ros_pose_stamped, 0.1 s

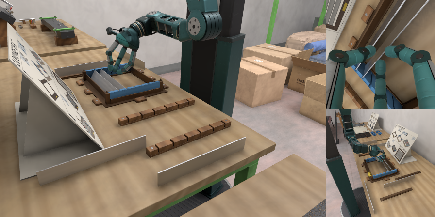R 233 -192 79, 53 -9 -84, -83 16 -54, 18, tips 0 -18 152, 15 8 152, -15 9 152. Base. Camera 794 558 399, -66 -59 -47, -67 74 1
pose: {position: {x: 0.2335, y: -0.1918, z: 0.0795}, orientation: {x: -0.611, y: 0.740, z: -0.212, w: 0.184}}
gripper: {position: 0.0183}
thumb: {thumb_x: 0.0000, thumb_y: -0.0182, thumb_z: 0.1523}
index: {index_x: 0.0145, index_y: 0.0084, index_z: 0.1516}
middle: {middle_x: -0.0151, middle_y: 0.0087, middle_z: 0.1519}
base: {forward: 0.0000, left: 0.0000, turn_left: 0.000}

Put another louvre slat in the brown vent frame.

pose: {position: {x: 0.2595, y: -0.1480, z: 0.0838}, orientation: {x: -0.684, y: 0.691, z: -0.155, w: 0.174}}
gripper: {position: 0.0198}
thumb: {thumb_x: 0.0000, thumb_y: -0.0189, thumb_z: 0.1525}
index: {index_x: 0.0157, index_y: 0.0086, index_z: 0.1519}
middle: {middle_x: -0.0159, middle_y: 0.0087, middle_z: 0.1519}
